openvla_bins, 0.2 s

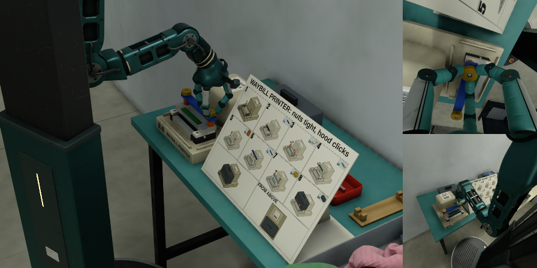R 25 -67 1658, 0 83 55, -97 14 -21, 24, tips 0 -21 152, 18 10 152, -17 10 152. Base. Camera 994, 0 -83 -55

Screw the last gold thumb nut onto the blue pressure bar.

128 128 129 128 180 165 13 128 140 121 114 120 116 142 120 116 128 128 128
